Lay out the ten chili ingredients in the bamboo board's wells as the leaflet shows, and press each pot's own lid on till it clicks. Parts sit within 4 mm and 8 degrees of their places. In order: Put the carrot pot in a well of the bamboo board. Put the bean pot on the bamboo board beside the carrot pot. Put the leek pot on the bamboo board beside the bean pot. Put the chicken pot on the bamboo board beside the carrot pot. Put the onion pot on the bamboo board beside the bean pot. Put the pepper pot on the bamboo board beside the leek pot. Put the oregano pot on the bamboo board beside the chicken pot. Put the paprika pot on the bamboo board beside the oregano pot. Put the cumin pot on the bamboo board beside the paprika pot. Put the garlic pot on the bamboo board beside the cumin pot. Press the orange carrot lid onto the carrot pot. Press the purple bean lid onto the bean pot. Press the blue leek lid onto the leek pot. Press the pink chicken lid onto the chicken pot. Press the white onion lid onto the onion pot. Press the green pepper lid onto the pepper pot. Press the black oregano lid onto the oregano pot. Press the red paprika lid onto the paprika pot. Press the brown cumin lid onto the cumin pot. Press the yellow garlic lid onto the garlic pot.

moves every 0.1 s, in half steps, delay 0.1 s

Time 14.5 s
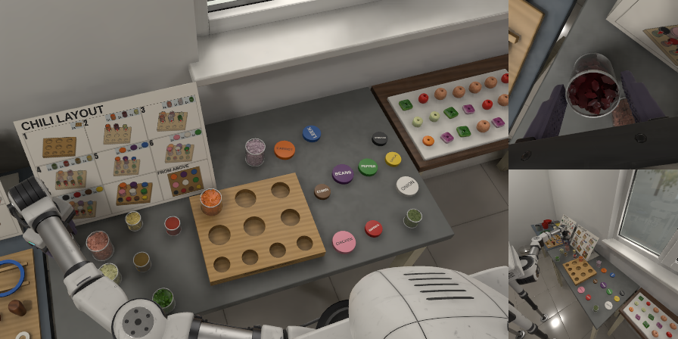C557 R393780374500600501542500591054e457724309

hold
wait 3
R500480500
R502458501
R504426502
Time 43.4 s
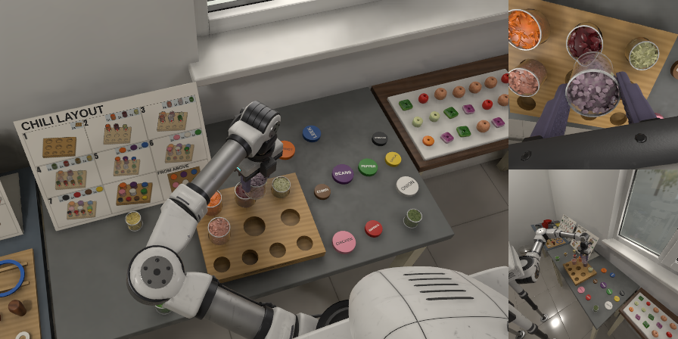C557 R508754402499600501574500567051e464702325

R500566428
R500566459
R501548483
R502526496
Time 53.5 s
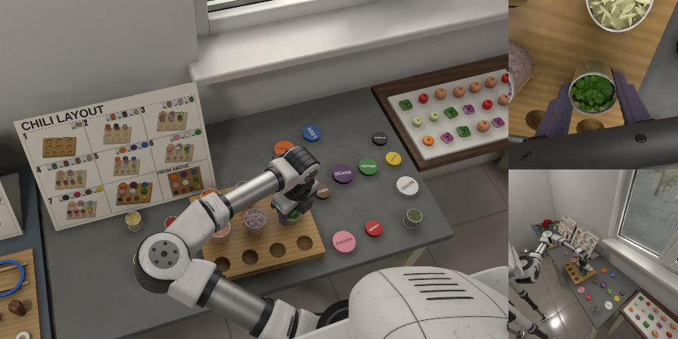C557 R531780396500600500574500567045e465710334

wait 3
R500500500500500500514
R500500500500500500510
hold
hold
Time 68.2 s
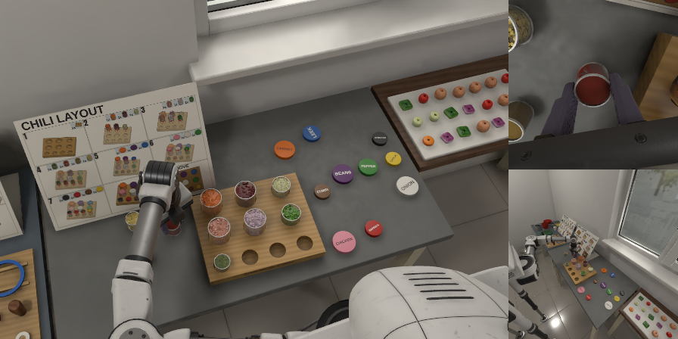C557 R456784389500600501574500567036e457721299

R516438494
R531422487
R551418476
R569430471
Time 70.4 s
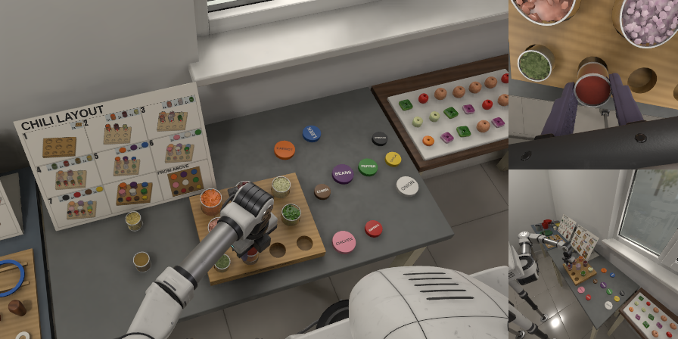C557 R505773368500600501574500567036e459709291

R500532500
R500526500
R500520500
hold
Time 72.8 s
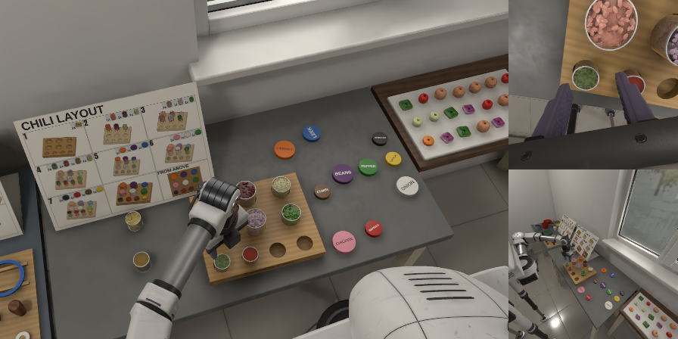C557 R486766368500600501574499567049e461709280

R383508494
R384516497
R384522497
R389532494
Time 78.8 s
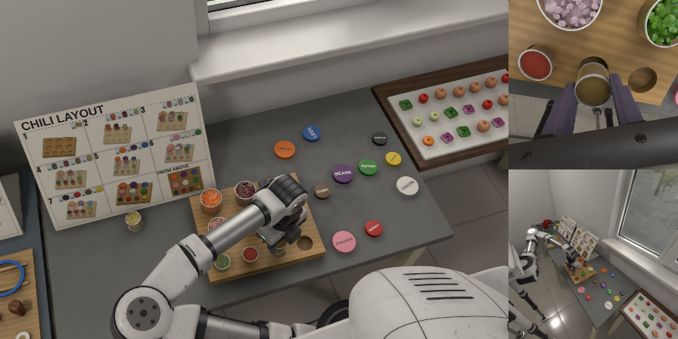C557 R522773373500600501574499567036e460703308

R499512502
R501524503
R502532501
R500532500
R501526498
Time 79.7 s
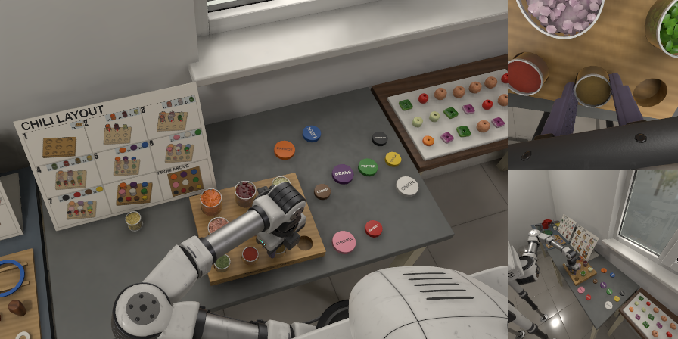C557 R522781374500600501574499567036e459707310

hold
R500500500500500500515
R500500500500500500510
hold
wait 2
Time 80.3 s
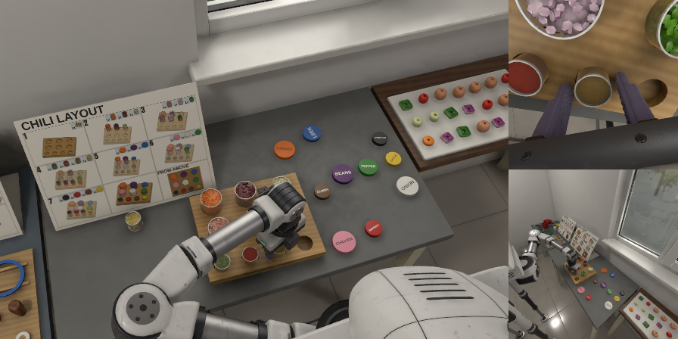C557 R522781374500600501574499567051e459707310

hold
hold
hold
R500482500
R494462499500500500503
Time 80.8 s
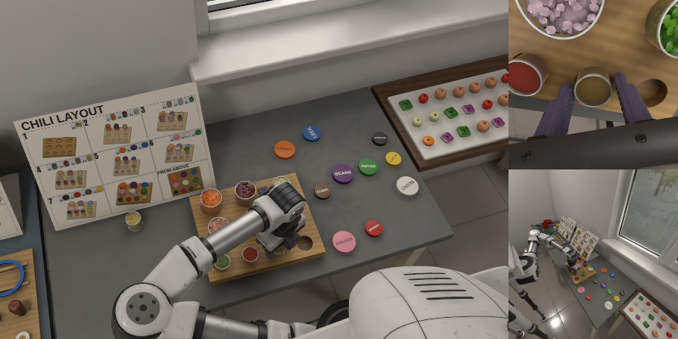C557 R522781374500600501574499567046e459707310

R469444506
R440438514
R412448519
R397464522
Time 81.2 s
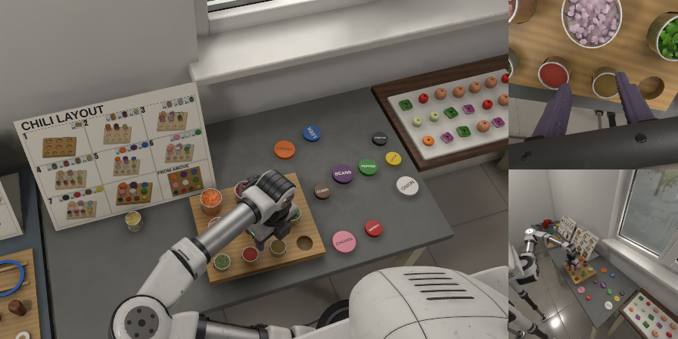C557 R514769376500600501574499567049e460703304

R390480525
R388488524
R386496523
R386500523
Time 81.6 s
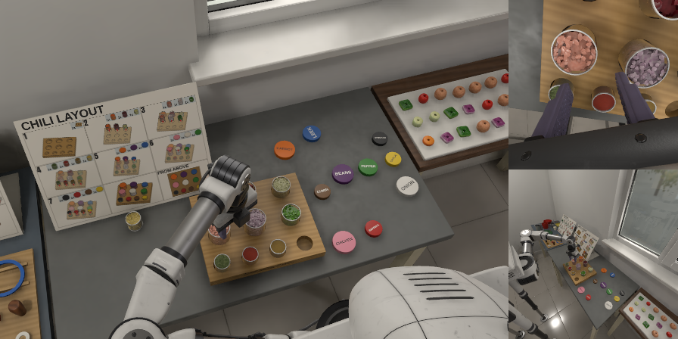C557 R491765380501600501574499567049e459705295

R386504523
R387506526
R387510526
R388516524
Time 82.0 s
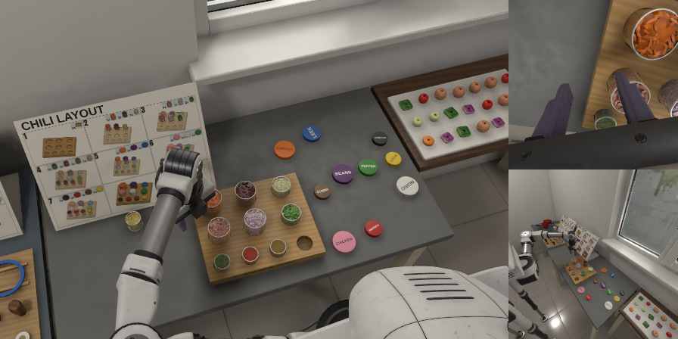C557 R468766385501600501574499567049e459709294

R388520524
R390524525
R393532526
R399538522
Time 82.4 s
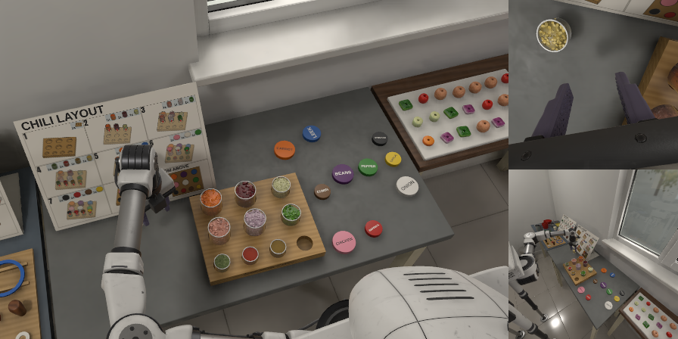C557 R445770389501600500574499567049e458713299

R428540517
R459536511
R482522506
hold
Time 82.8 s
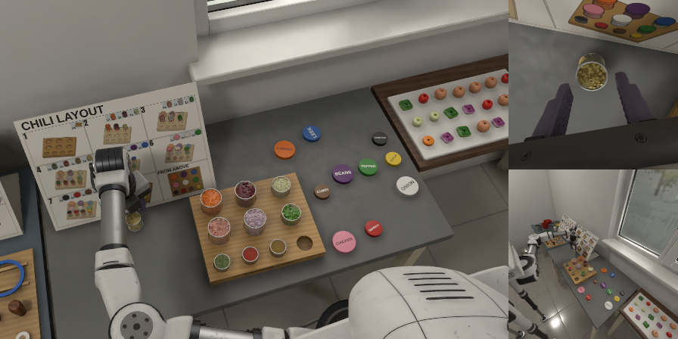C557 R432777392501600500574499567049e457718305

hold
hold
hold
R502512501
R502522501
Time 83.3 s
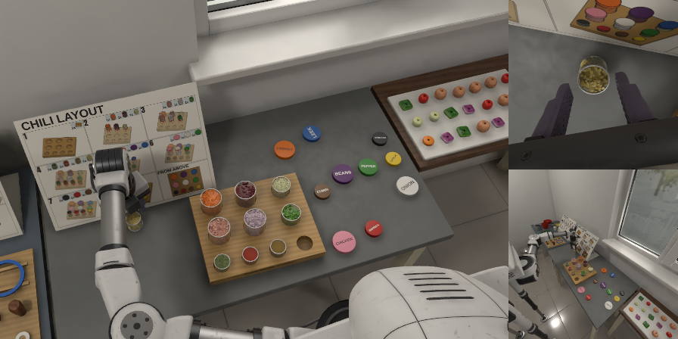C557 R432778392500600501574500567049e457718305

R500528500
R500526500
R500520500
R500512500
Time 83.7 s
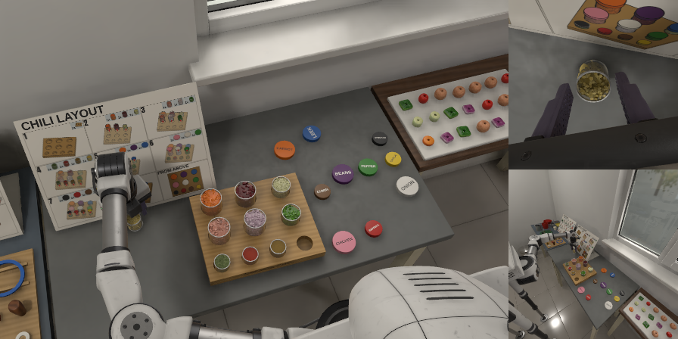C557 R432783392500600501574500567049e457721305

R500506500
hold
hold
R500500500500500500480
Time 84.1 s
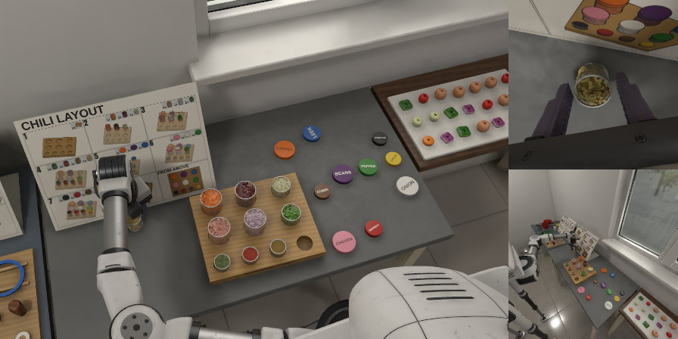C557 R432784392500600501574500567049e457722305

hold
hold
hold
hold
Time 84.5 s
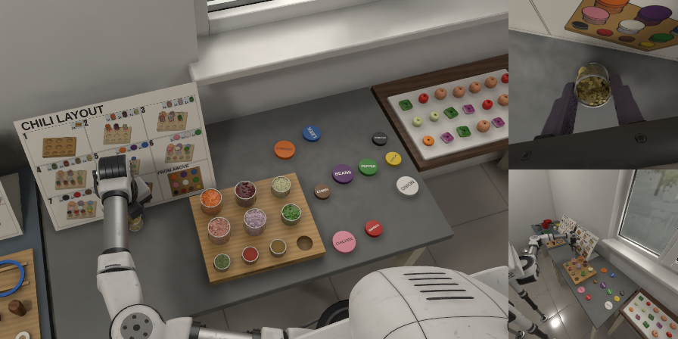C557 R432784392500600501574500567036e457722305

hold
R502482501500500500490
R509464499
R532440496
R558430492
R579432488
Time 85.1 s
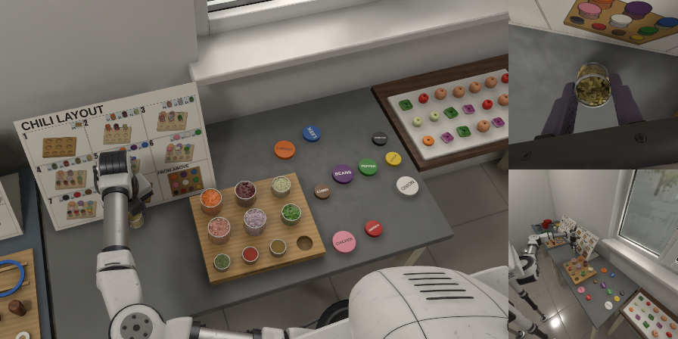C557 R434778392500600501574499567036e457718304

R592444487
R601456486
R604464485
R608472485
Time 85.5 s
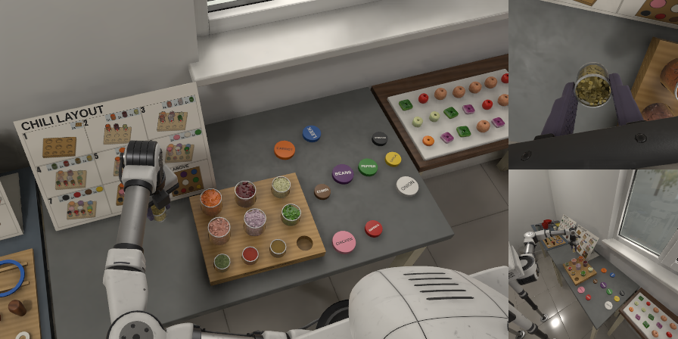C557 R452766390499600501574500567036e458710299

R608478485
R610482486e507472499
R610486486
R612490487
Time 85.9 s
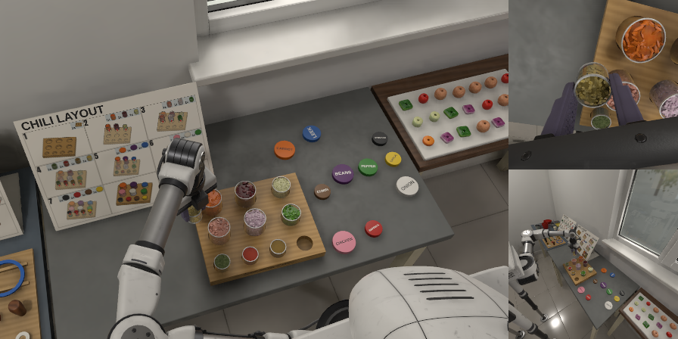C557 R474761387499600501574500567036e459705297

R612494487
R612498487
R611502484
R611506484
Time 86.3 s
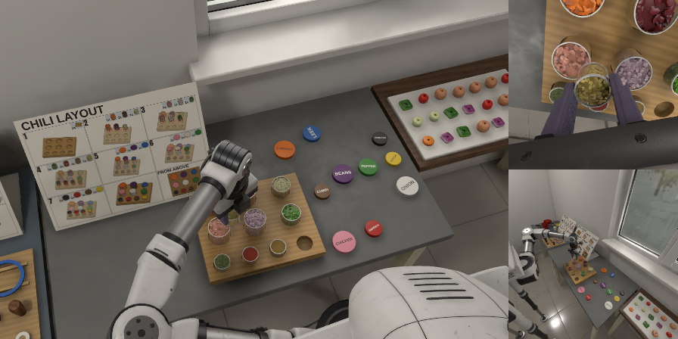C557 R497759384499600501574500567036e461701301

R610510486
R609516488e507502566
R606522486e507520577
R601534486e511520581
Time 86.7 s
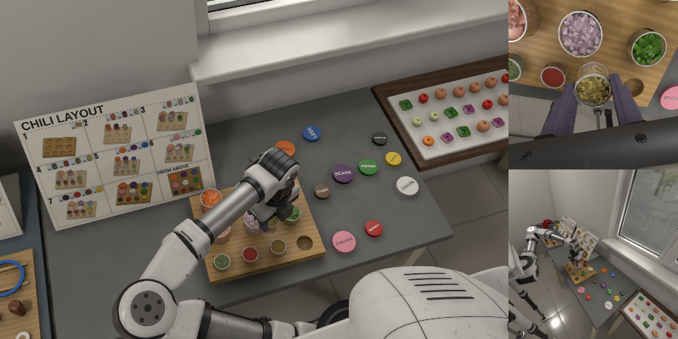C557 R520761381500600501574500567036e462699311

R590544488500500500500e516510576
R562546492
R533538494
R512522498
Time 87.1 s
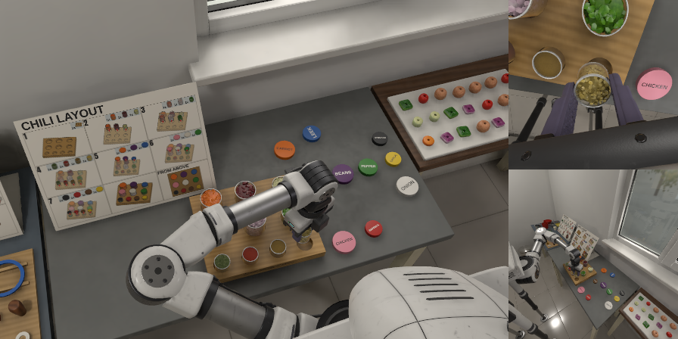C557 R538770379499600501574500567036e465701326

R503508499
hold
hold
R500512500
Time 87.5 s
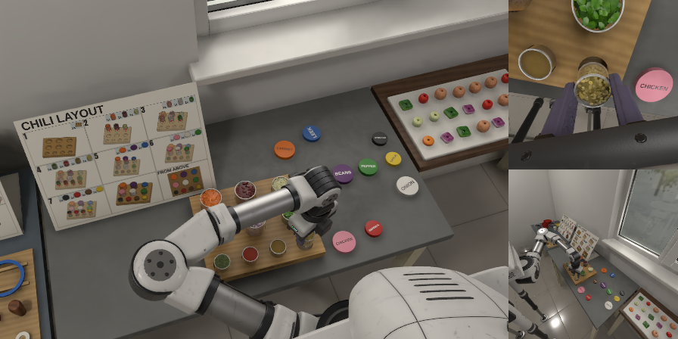C557 R539772379500600501574500567036e465702328

R500526500
R500534500
R500534500
R500528500
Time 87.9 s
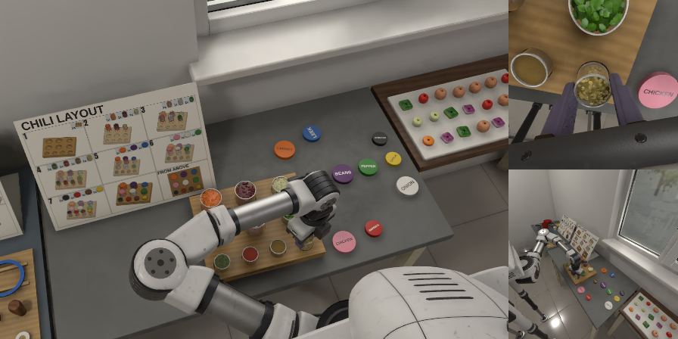C557 R539778379500600501574500567036e465704329

R500520500
hold
hold
R500500500
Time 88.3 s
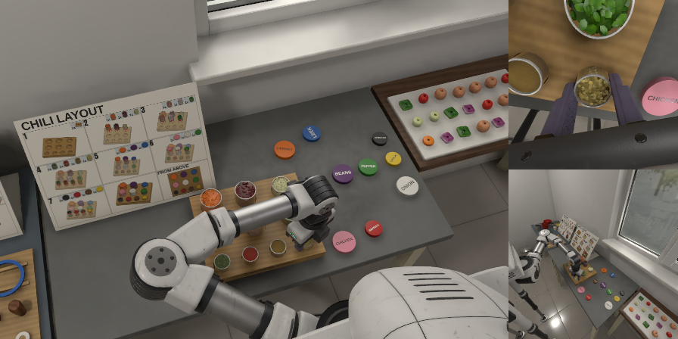C557 R539781379500600501574500567036e464706330

hold
R500500500500500500514
R500500500500500500510
hold
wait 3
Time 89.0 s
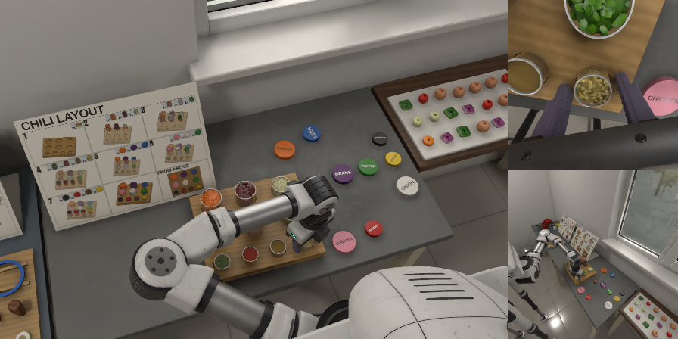C557 R539781379500600501574500567048e464706330

hold
hold
R500482500
R499464502
R497452516
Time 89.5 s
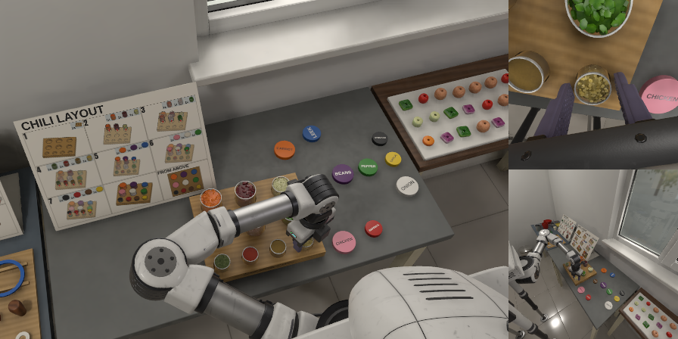C557 R539779379500600501574500567046e464706330

R495452537500500500522
R490464570
R487476597
R485488613
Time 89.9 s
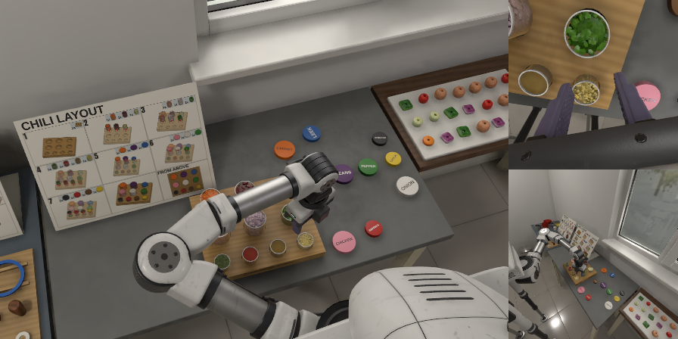C557 R537770389500600501574500567049e466702331

R486494616
R486500616
R483504617
R483508617
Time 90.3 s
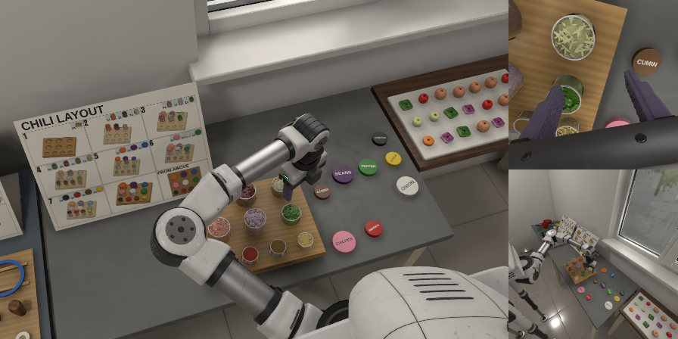C557 R535769412500600500574500567068e472704344

R483514617
R484520615
R485528613
R485542607
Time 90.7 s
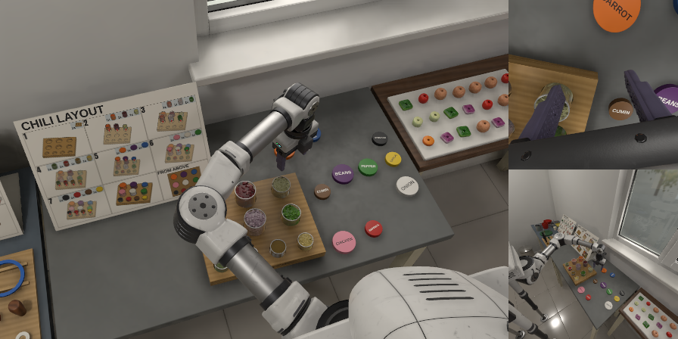C557 R531772435500600500574500567068e480709358

R488554595
R492556564
R495548533
R497528512
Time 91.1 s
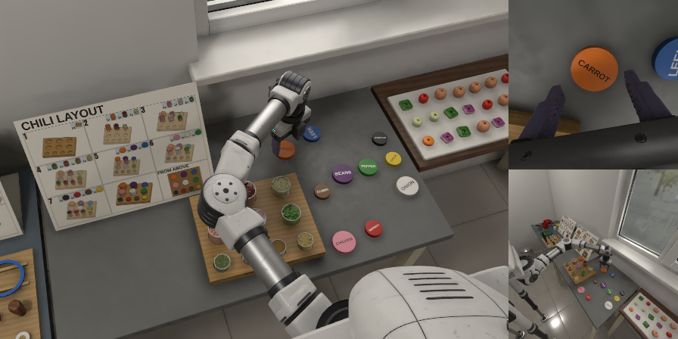C557 R529782452500600500574500567068e490717369

R498510504
hold
hold
R500512500
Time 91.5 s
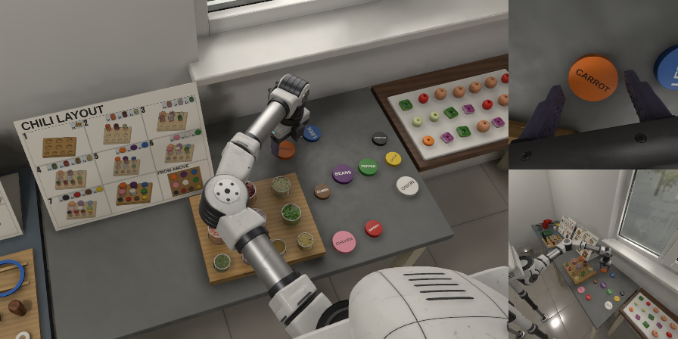C557 R529784452500600501574500567068e491719370

R501522498
R501526498
R500520500
R500512500
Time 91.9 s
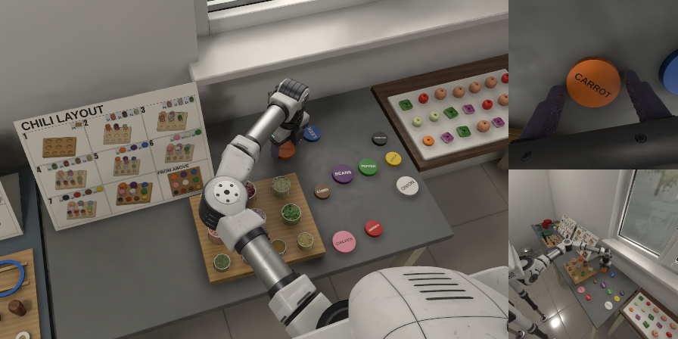C557 R529788452500600501574500567068e491720370

hold
hold
R500500500500500500479
hold
hold
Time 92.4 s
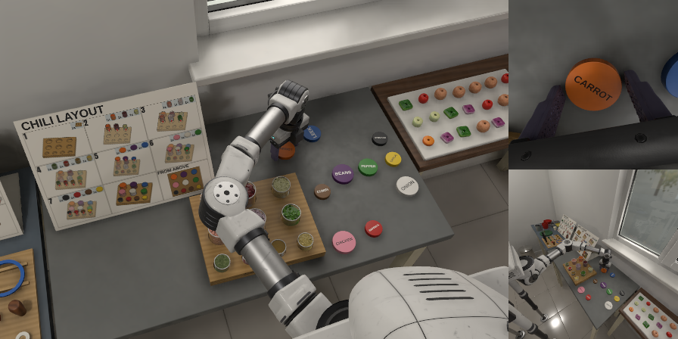C557 R529789452500600501574500567068e491721370

hold
hold
hold
R496482498500500500490
R491464492500498500500
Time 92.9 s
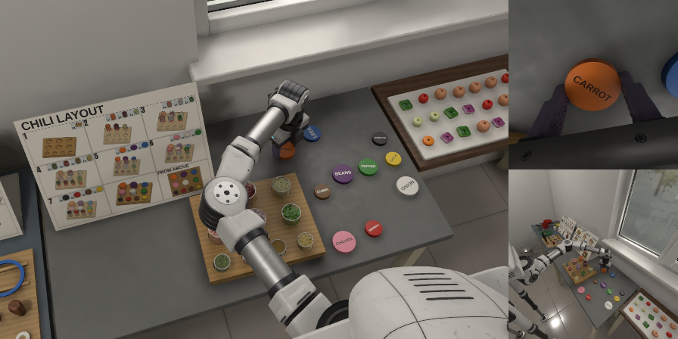C557 R529789452500600501574500567057e491721370

R472442475
R452432456500496500500
R436434440498494499500
R429444431498494499500
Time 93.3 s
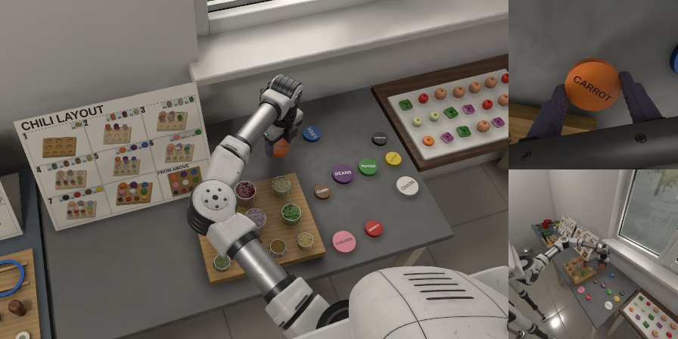C557 R522777446499600501573500569057e485715365

R425454427498494499500
R423460426498494499500
R421466425498494499500
R420472423500494500500
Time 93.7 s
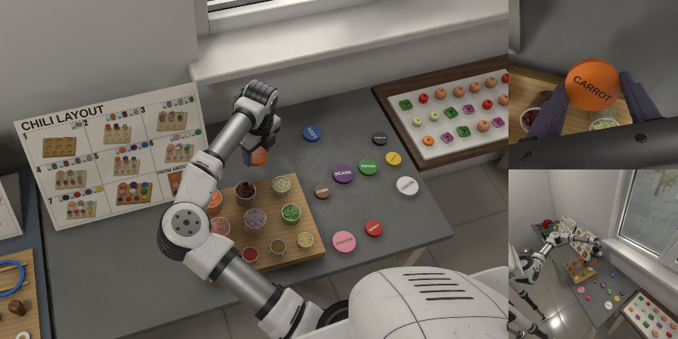C557 R507768431500600501570499572057e474709349

R420476423500494500500
R420480423498494499500
R419486424498494499500
R422492428
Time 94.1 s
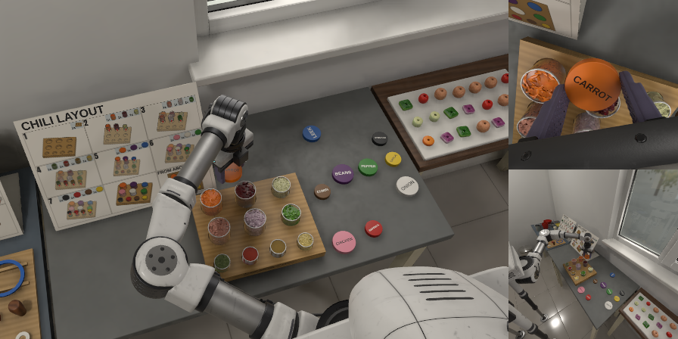C557 R490763415500600501566499575057e465706330

R440502442500496500500
R462510462
R483510484
hold
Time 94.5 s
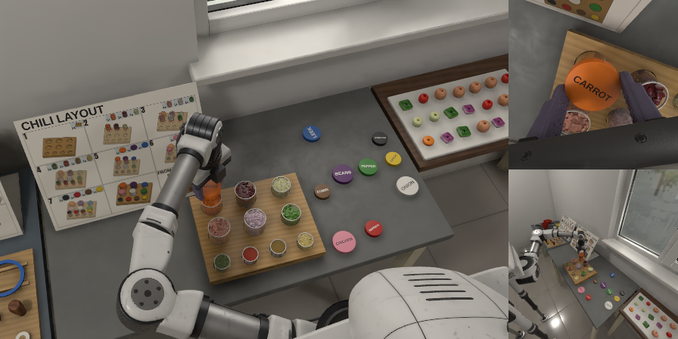C557 R479764405500600501565499576057e461706316

hold
R500500500
R501502498
R505510493
R511520489
